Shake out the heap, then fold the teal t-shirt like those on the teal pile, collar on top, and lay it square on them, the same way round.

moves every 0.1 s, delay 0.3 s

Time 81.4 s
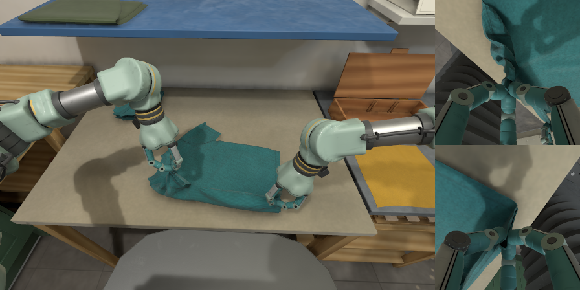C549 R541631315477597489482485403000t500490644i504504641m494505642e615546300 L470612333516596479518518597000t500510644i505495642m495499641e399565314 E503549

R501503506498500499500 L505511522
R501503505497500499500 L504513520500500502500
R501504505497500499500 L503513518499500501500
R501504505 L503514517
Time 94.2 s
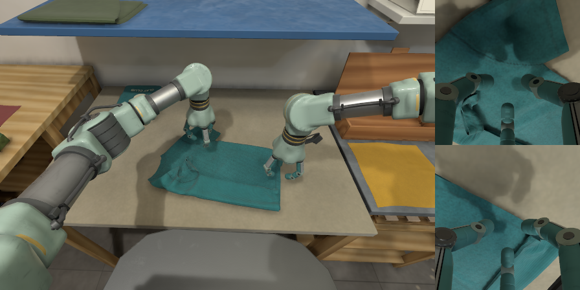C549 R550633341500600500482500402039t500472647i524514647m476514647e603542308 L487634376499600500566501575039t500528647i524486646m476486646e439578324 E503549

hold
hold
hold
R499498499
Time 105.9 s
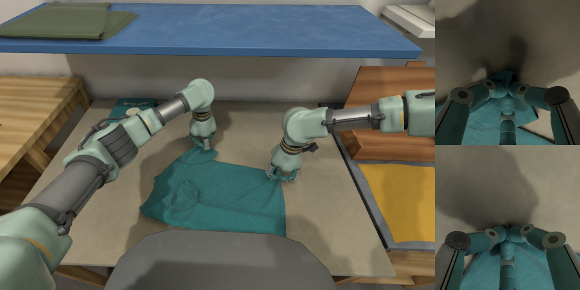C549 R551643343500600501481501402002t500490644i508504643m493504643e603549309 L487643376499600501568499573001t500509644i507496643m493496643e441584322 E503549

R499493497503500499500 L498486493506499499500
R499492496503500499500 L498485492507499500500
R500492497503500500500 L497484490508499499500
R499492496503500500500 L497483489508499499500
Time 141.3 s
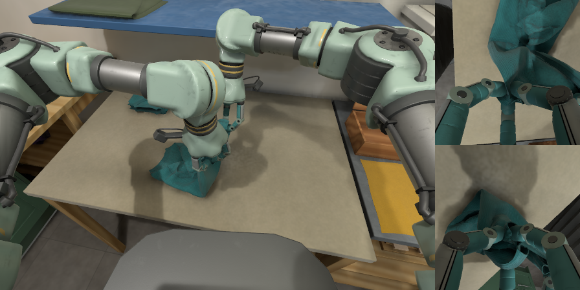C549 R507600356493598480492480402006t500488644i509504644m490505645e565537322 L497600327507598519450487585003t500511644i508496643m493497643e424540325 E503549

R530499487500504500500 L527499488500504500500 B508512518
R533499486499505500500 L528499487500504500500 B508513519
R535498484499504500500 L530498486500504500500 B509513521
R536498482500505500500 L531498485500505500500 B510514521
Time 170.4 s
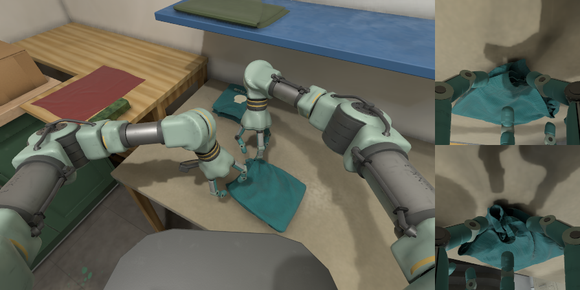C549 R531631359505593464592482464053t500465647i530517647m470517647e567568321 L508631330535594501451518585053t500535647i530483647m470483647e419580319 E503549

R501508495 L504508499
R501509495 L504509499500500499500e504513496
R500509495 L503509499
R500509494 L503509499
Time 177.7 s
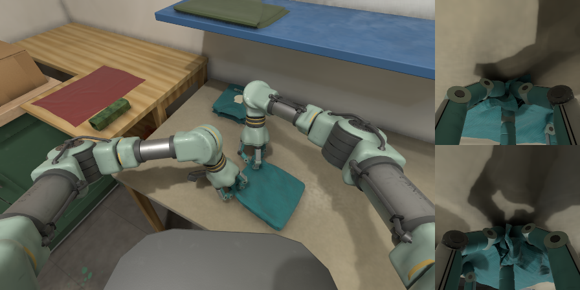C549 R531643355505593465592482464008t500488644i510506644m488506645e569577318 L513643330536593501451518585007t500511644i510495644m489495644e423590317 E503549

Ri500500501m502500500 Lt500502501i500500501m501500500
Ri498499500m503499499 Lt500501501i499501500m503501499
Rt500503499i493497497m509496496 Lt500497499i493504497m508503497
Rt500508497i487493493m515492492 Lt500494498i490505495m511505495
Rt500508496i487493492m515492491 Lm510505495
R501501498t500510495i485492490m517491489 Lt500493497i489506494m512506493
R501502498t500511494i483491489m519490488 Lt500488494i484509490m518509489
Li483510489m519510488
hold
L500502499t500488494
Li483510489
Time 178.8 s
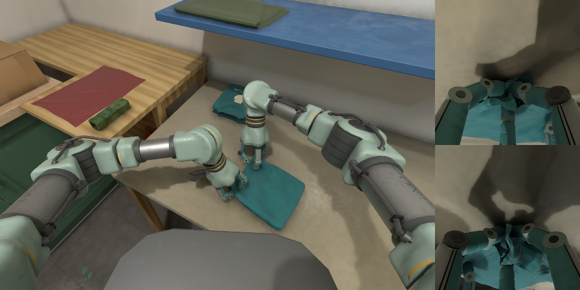C548 R532643355505593465592482464006t500489643i509505644m489505645e569577318 L513643331536593501451518585005t500510644i509494644m490495645e423590317 E503549

L500503499
hold
L500502499t500488493
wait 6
R501501498 L500500498
R501499498501500500500 L500498498501500501500
R502495498502501500500 L501495498501500502500
R502491497503502501500 L501492498502501503500
R502488497504502501500 L502488498502501503500
R502486497504502501500 L502486497503501503500
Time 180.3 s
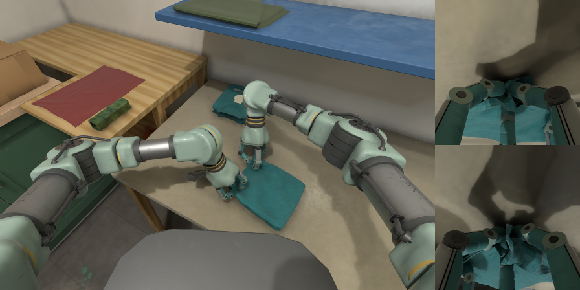C549 R532642354504594466592482464006t500489643i509505644m489505645e570577318 L513642330535594502451517585005t500510644i509495644m490495645e423590317 E503549

R502485497504502501500t500506498i489494494m513494493 L502485497
R502485497504502501500t500502500i494497498m507497497 L501485497502500503500
R502485497504502502500i494497497 L501486497502500503500
R501485498504502501500t500503499m509497496 L502486498503501503500
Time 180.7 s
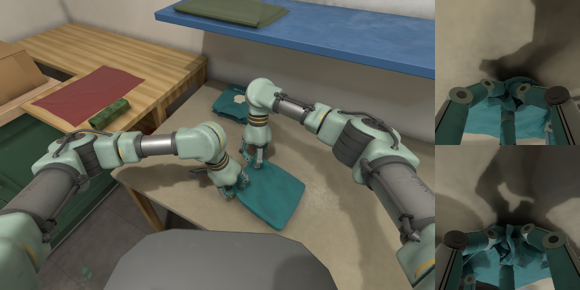C549 R532639354503595470591485461006t500489644i509505644m489504645e575575317 L513638330533594504451513586005t500510644i509495644m490495645e425586319 E503549

R502485498504503501500i493496496 L502486498502501503500
R501486497504502501500 L502485497502501503500
R502486497504502501500t500504498 L501486497502500503500
R501487497503502501500 L501487497502500503500
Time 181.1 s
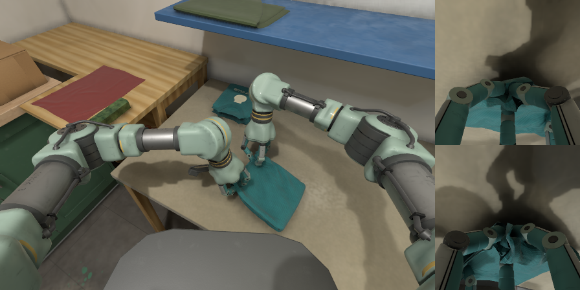C549 R533634353500597474590489458007t500488645i510505645m489505646e580572317 L514634329529595507451509587005t500510644i509495644m490495645e427581321 E503549

R501489498502502501500 L501490498502500502500
R500493498 L501492499
R501496499i492496496 L500496499
R500497499501500500500
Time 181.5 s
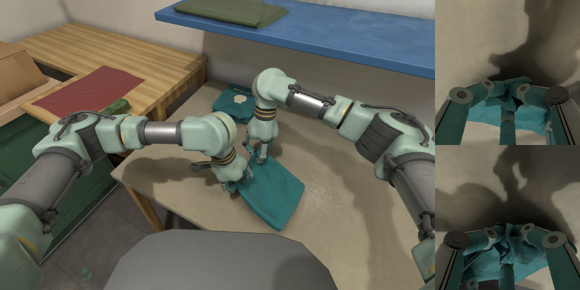C549 R533630353498598478589492455007t500489645i510505645m489505646e584570316 L514629329526596509451505587005t500510644i509495644m490495645e429576323 E503549

R500498499
hold
hold
hold
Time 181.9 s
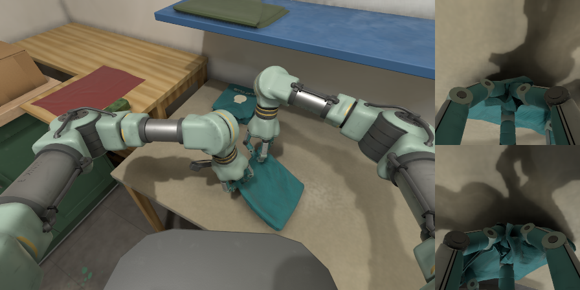C549 R533629353498598479589492455007t500489645i510505645m489505646e585570316 L514629329526596509451505587005t500510644i509495644m490495645e429575324 E503549

hold
R499499499
L499499499
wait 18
L499498498
R500497498 L500497497501500501500
R501495496501500502500 L500495496
R501493495502500503500 L502494494502500502500
R502492494503501504500 L502492492503499503500
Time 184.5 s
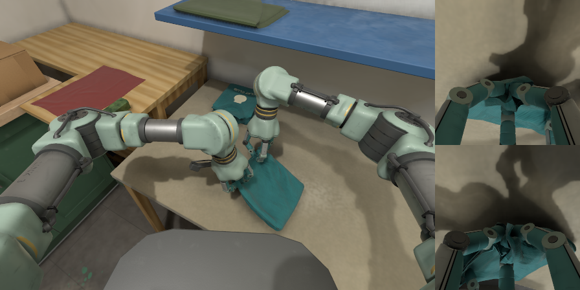C549 R533629353498598479589492455007t500489645i510505645m489505646e585570316 L514629329526596509451505587005t500510644i509495644m490495645e429575324 E503549

R502490492503501504500 L503491491504499504500
R503489491503501505500 L503488490505498505500
R503487490504500506500 L503487489506498505500
R503485489505501508500 L502485488507498506500
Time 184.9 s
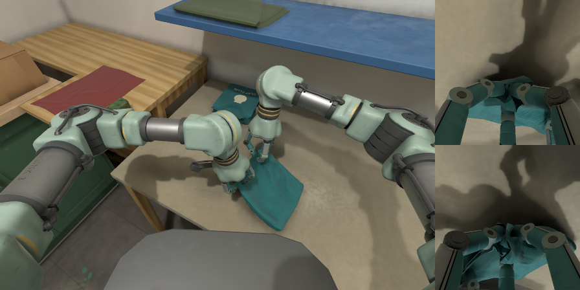C549 R533627352494598482589497454007t500489645i510505645m489505646e589570314 L515627327523597512451501587005t500510644i509495644m490495645e432572325 E503549

R504483488505501509500 L502484487507498507500
R503482488505501509500 L502482487507497507500
R503481489506501509500 L502481488508497507500e527470504
R502480489506501510500 L501481490508497508500e526469503
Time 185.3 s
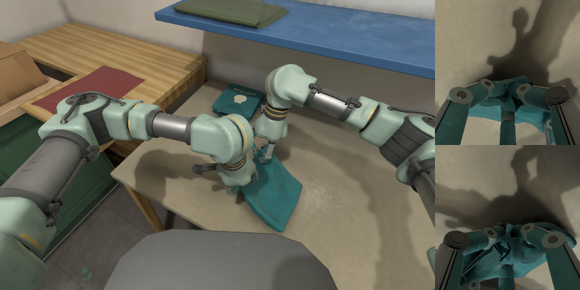C549 R534623348486598487588506454007t500489645i510505645m489504645e597570310 L515623324516597520449491585005t500510644i509495644m490495645e439563328 E503549

R501480490506501510500 L501481491508498508500
R501480492506501510500 L500480493508497508500
R500480493506501509500 L500480494509498508500
R499480494506503509500 L499480495509499507500
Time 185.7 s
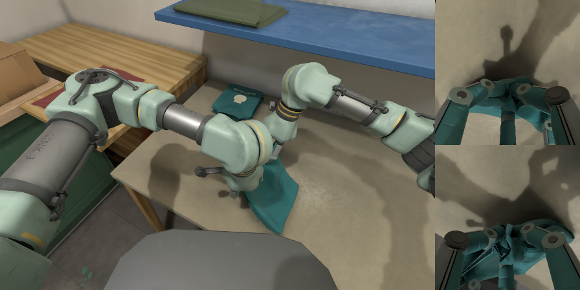C549 R535616345475597494586520453007t500488645i510505645m489504645e606571305 L516616321506595530447478582005t500510644i509495644m490495645e449551329 E503549

R498480495507504510500 L498480496509501507500
R498479496507506510500 L497478498509501507500
R498477496507507510500 L496477500509502507500
R497476496507507509500 L495476500510502507500
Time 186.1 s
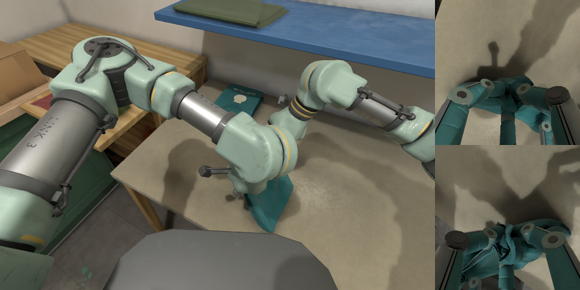C549 R535609343462592504581535453007t500488645i510505645m489504645e611571300 L516609319496591541449463578005t500510644i509495644m490495645e458538327 E503549

R497476497508507509500 L493476501510503507500e512474491
R496476497508507510500 L492476501510503508500
R497477497508507510500 L491477503510503507500
R497479497507507510500 L491479503510503507500
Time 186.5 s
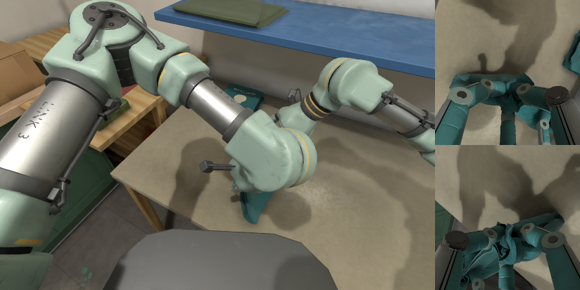C549 R534601342452586516572549451007t500488645i510505645m489504645e616572295 L514601320490585552455450574005t500510644i509495644m490495645e465526324 E503549

R497482498507507509500 L490482503510503507500
R496485499508507510500 L489485503510503507500
R496488499509508509500 L489488504510503507500
R496491500510510508500 L488490506511506505500
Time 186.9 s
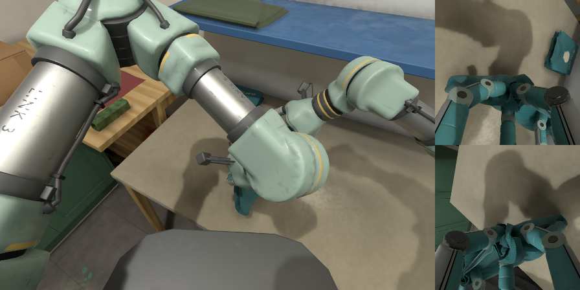C549 R533593342444578528561561450007t500488645i510505645m490504645e620574291 L511593322485577562463437568005t500510644i508495644m490496645e468516320 E503549

R494493500511513507500 L487492507512509504500
R492494502513515506500 L485494510514511503500e495500502
R489494503513516506500 L484495513514512502500
R488494505513517506500 L482495517514512502500
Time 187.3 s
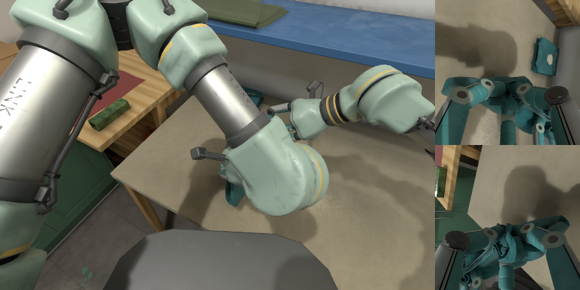C548 R532590343441569541550572451007t500488645i510505645m490504645e622578286 L508590324484568571470428562005t500510644i508495644m490496645e470511317 E503549

R486495507513517506500 L481495520514511502500
R485495508514517506500 L480495523514511502500
R483495509514516506500 L479496525514511502500
R482496510514516506500 L478496527514512502500
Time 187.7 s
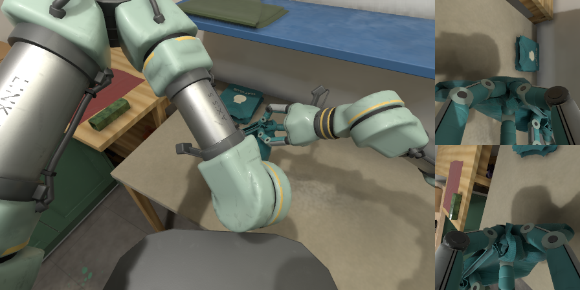C548 R528588346447555565532583455006t500488645i510505645m490504645e618585287 L502588331494553585482416551004t500510644i508495644m490496645e466512318 E503549

R481496512513517506500 L477497530514512502500e447528517
R480497513513517505500 L476497531514511502500e438533516
R480497513512516505500 L475497531513511502500m519509488
R480498512512514505500 L476497529512510502500e435526504
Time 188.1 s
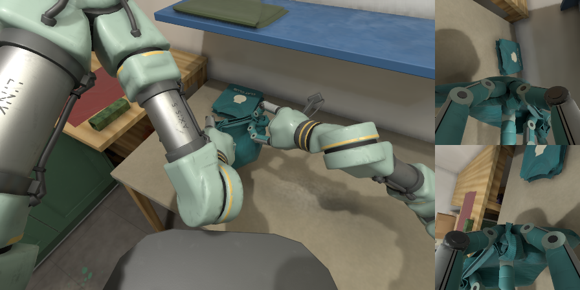C548 R523587350458539582518592465006t500488645i510504645m490504645e606598290 L495586341506538592491408538004t500510644i508495644m490496645e454517323 E503549

R483498511511513505500 L479498526511510502500e444520498
R485498509510511504500 L483499523510508502500e454515496
R488498508508510503500 L486499520509507501500e461509495
R490498507506508502500 L489498517507506501500e471505494
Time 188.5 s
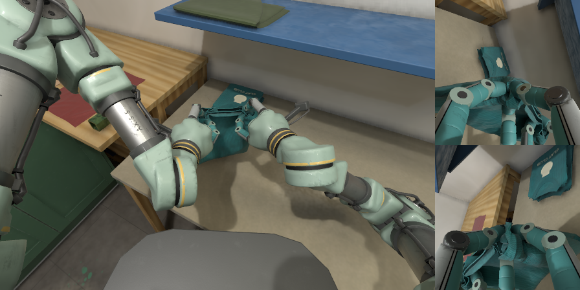C549 R518586355471526592507597475006t500488645i510504645m490504645e591610291 L488586351516526595497404527004t500510645i508495644m490496645e432527325 E503549

R492499506505506502500 L491498514506505500500e478501495
R494499504504504502500 L493498509e485501496
R497499502503503501500 L496498505503502500500e489504497
hold
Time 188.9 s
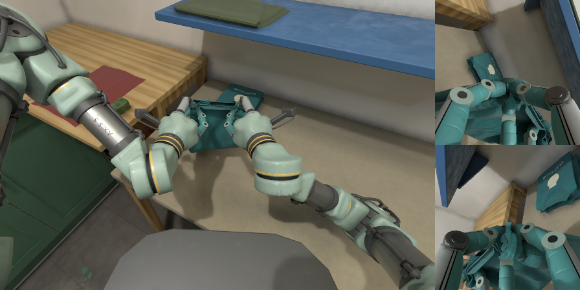C549 R514585358481517597501599483006t500488645i510504645m490504645e581614292 L483585359523516596500401517004t500510645i508495644m490496645e420530323 E503549

hold
hold
hold
L500499499
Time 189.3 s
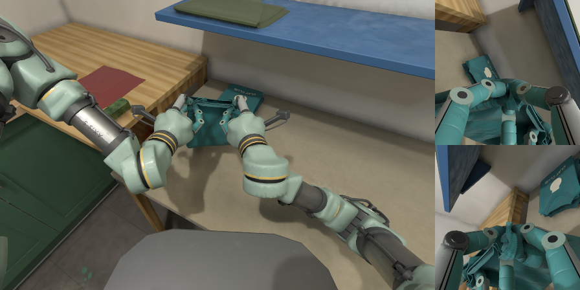C549 R512585359484513598500599486006t500488645i510504645m490504645e579615292 L482585361526513596501401514004t500510645i508495644m490496645e417531322 E503549

hold
hold
hold
B501501498
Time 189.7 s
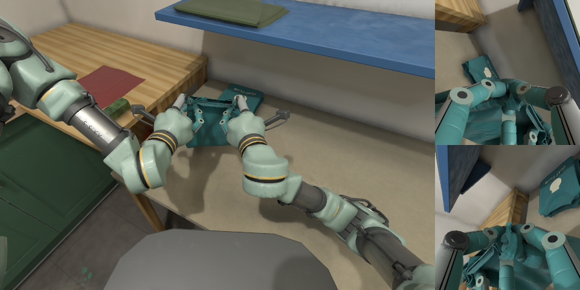C549 R512585359484513598500599486006t500488645i510504645m490504645e579615292 L482585361526513596501401514004t500510645i508495644m490496645e417531322 E503549

B504507490
B510517475
B517529458
B523539444
B528546434
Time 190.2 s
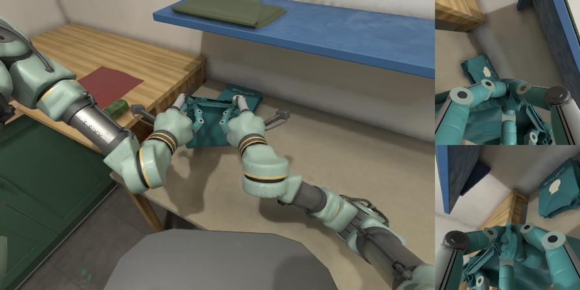C548 R512585360484513598499599487006t500488645i510504645m490504645e578615293 L481585362526513596501401513004t500510645i508495644m490496645e416531323 E503549

B532551427
B534553423
R502499499 B534552423
B531548427
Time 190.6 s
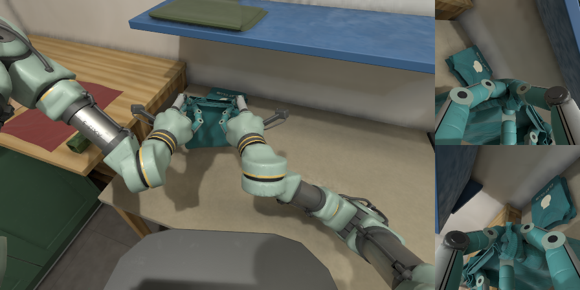C548 R512585360484513598500599486006t500488645i511504646m491504645e580615293 L482585362526513596501401514004t500510645i508495644m490496645e418531323 E503549

B527543436
B522535448
B516526463
B508514479
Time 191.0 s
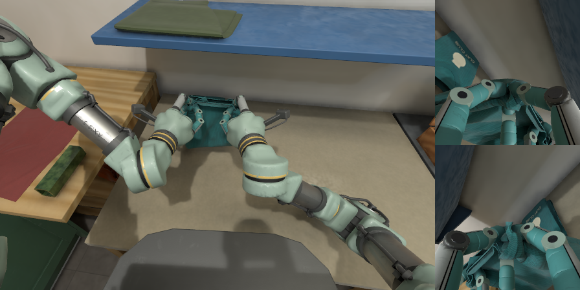C549 R513585359484514598500599486006t500488645i511504646m491504645e580615291 L482585361526513596501401514004t500510645i508495644m490496645e418531321 E503549

hold
B499497504
R500500503 L500501502 B499493510
B498491512
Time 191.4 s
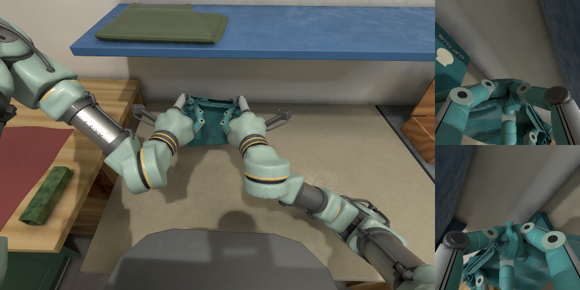C548 R513585359484513598500599487006t500488645i511504646m491505645e580615292 L482585361526513596501401513004t500510645i508495644m490496645e418531323 E503549

R499499500
L502497497
hold
hold
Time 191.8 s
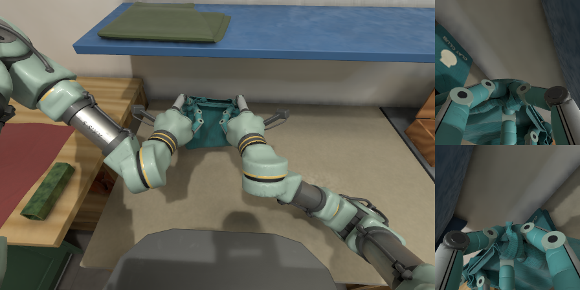C549 R512585360484513598500599486006t500488645i511504646m491504645e578615292 L481585361526513596501401514004t500510645i508495644m490496645e416531322 E503549

hold
hold
hold
hold
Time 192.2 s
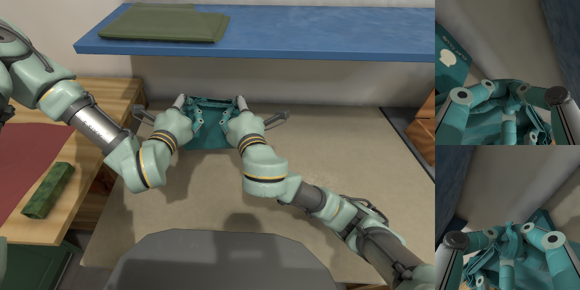C549 R512585360484513598500599486006t500488645i511504646m491505645e580615292 L482585361526513596501401514004t500510645i508495644m490496645e417531322 E503549

hold
hold
hold
hold
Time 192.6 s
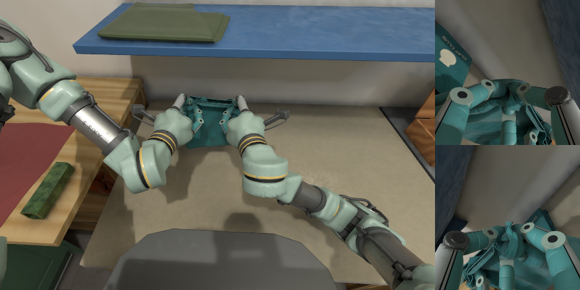C549 R512585360484513598500599486006t500488645i511504646m491505645e579615292 L482585361526513596501401514004t500510645i508495644m490496645e417531322 E503549

hold
hold
hold
hold
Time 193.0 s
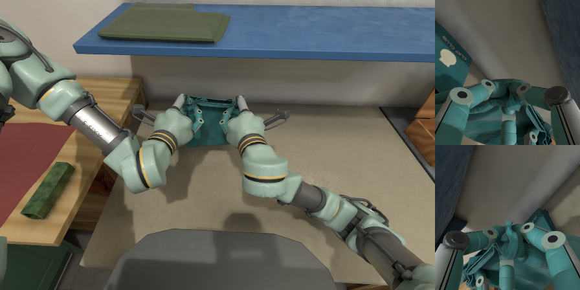C549 R512585360484513598500599486006t500488645i511504646m491504645e579615292 L482585361526513596501401514004t500510645i508495644m490496645e417531322 E503549

hold
hold
hold
hold
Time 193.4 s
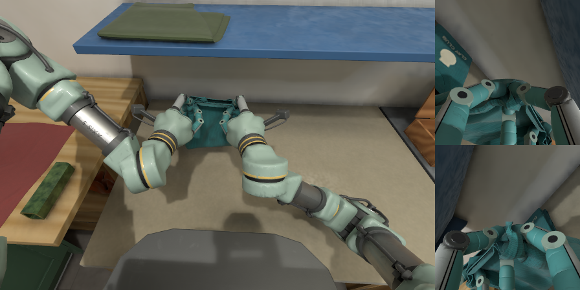C549 R512585360484513598500599486006t500488645i511504646m491504645e579615292 L482585361526513596501401514004t500510645i508495644m490496645e417531322 E503549

hold
hold
hold
hold
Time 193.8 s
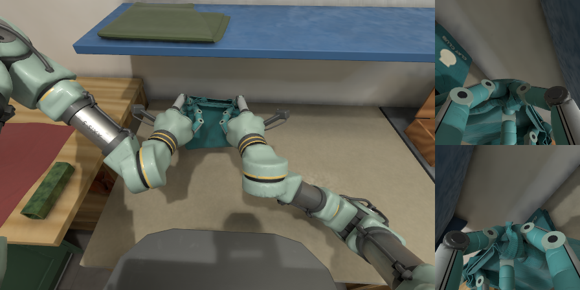C549 R512585360484513598500599486006t500488645i511504646m491504645e579615292 L482585361526513596501401514004t500510645i508495644m490496645e417531322 E503549

hold
hold
hold
hold
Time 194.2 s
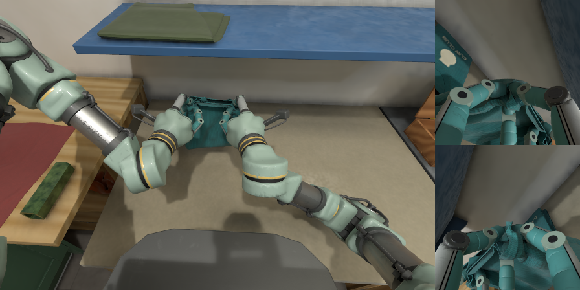C549 R512585360484513598500599486006t500488645i511504646m491504645e579615292 L482585361526513596501401514004t500510645i508495644m490496645e417531322 E503549

hold
hold
hold
hold
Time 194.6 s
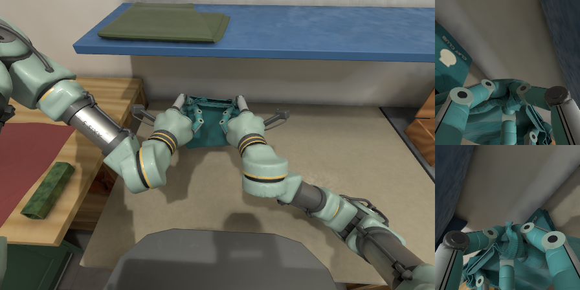C549 R512585360484513598500599486006t500488645i511504646m491504645e579615292 L482585361526513596501401514004t500510645i508495644m490496645e417531322 E503549

hold
hold
hold
hold
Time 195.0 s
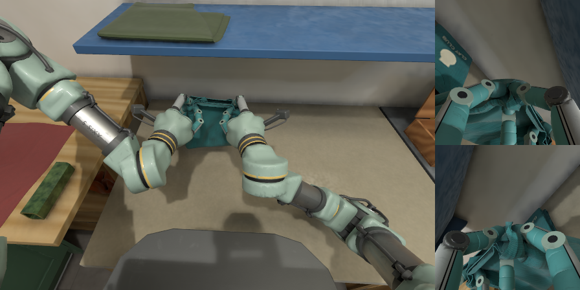C549 R512585360484513598500599486006t500488645i511504646m491504645e579615292 L482585361526513596501401514004t500510645i508495644m490496645e417531322 E503549

hold
hold
B496507505
B490519512
B484529518
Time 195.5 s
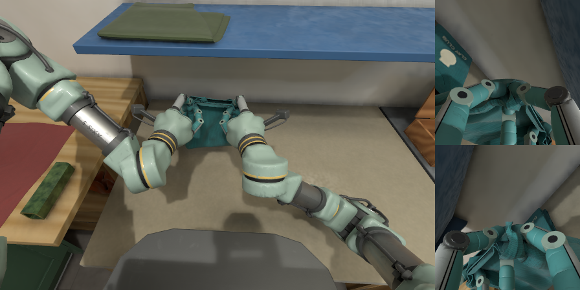C549 R512585360484513598500599486006t500488645i511504646m491504645e579615292 L482585361526513596501401514004t500510645i508495644m490496645e417531322 E503549

B484530518
B489520513
hold
hold
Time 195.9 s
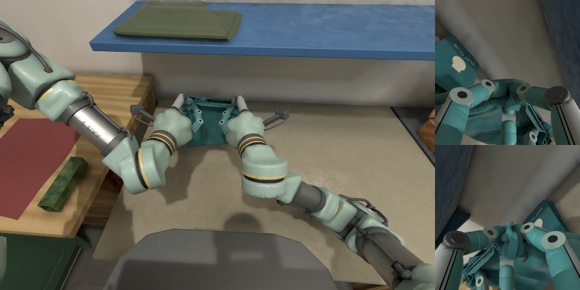C549 R511585359484513598500599486006t500488645i511504646m491504645e578615292 L481585361526513596501401514004t500510645i508495644m490496645e416531322 E503549

Rt500505498i490496495m509496496
Rt500504498i491497495m507497496
hold
hold
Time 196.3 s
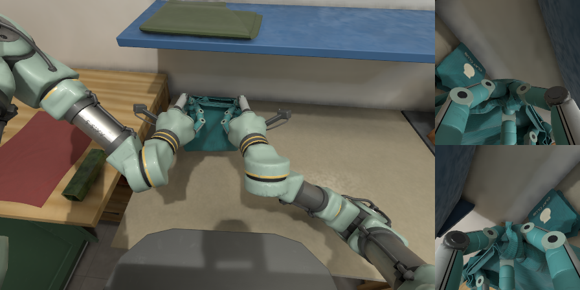C549 R513586360484514598499599486006t500488645i511504646m491504645e579615291 L482585361526514596502401514004t500510645i508495644m490496645e417531322 E503549

Rm508496496
hold
hold
hold
